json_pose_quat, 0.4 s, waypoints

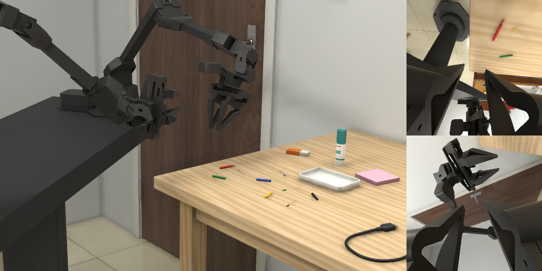R 388 28 183, 29 95 -6, -13 -2 -99, 30. L 462 127 106, -33 -42 -85, 71 -70 8, 32. Camera 861 -1506 548, -24 93 -27, 97 26 1
{"right": {"position": [0.388, 0.028, 0.183], "rotation": [0.684, -0.711, 0.151, -0.060], "gripper": 0.030}, "left": {"position": [0.462, 0.127, 0.106], "rotation": [0.139, 0.891, 0.359, -0.240], "gripper": 0.032}}

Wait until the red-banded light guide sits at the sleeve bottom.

{"done": true}
